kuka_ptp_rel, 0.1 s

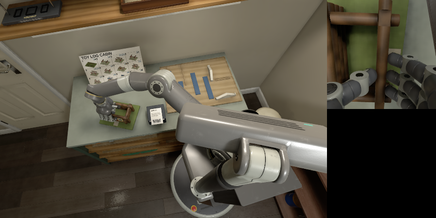R joints -30 62 38 65 -59 75 -103, 515 537 102, 1 1 -100, -87 49 0, 14, tips 0 -19 175, 30 18 178, 0 17 178, -30 17 177. Torso joints 783. Base. Camera -70 266 1137, 45 -6 -89, -27 -96 -7

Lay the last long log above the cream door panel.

PTP_REL {A1 -0.08, A2 0.23, A3 -0.07, A4 -0.22, A5 -0.02, A6 -0.04, A7 -0.04}
GRIP(0.3)
